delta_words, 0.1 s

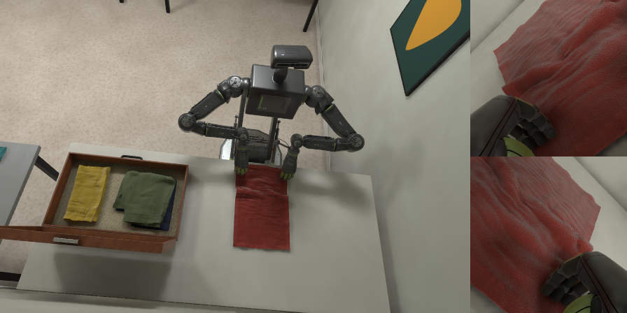R 193 1499 664, -1 100 0, 9 0 -100, 39, tips 15 20 124, 20 73 125, 4 73 125, -12 74 122, -28 77 109. L 427 1499 645, 0 100 0, 20 0 98, 40, tips 15 -19 124, 21 -74 125, 4 -74 125, -12 -75 122, -28 -76 109. Base. Camera 1516, 9 90 44, 99 -10 0

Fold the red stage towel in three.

R down 3 away 1 tipaway 0 open 1t500500500i501500500m500500500r500500500l500500500 L down 3 tipaway 0 open 1t500500500i500499500m500499500r500500500l500500500 B500500500
